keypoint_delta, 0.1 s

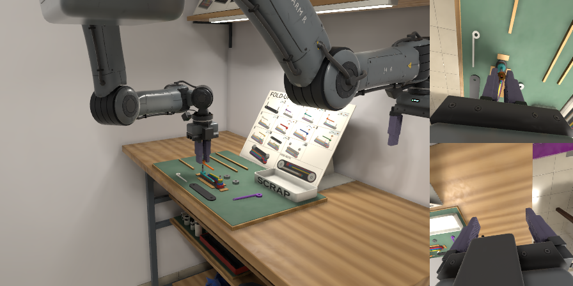R 466 228 780, 0 100 0, 51 0 -86, 94. L -40 373 1110, 0 100 0, 86 0 51, 16. Base. Camera 452, 0 28 96, 100 0 0

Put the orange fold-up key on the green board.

R500500500 L503500503496500498504500502 B500500500
